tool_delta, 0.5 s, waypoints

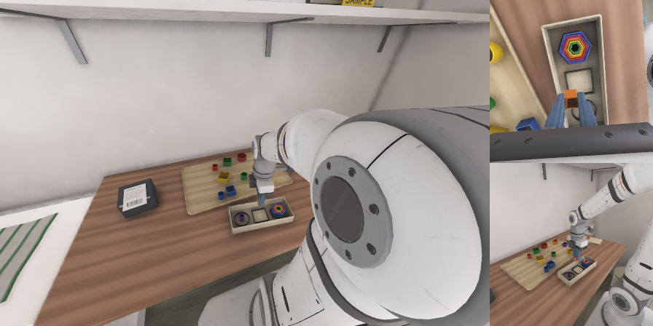R 57 472 388, -1 100 1, 14 1 -99, 18. Base. Camera 560, 0 62 79, 100 0 0

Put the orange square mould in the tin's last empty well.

R500517502499500491498 B500500500
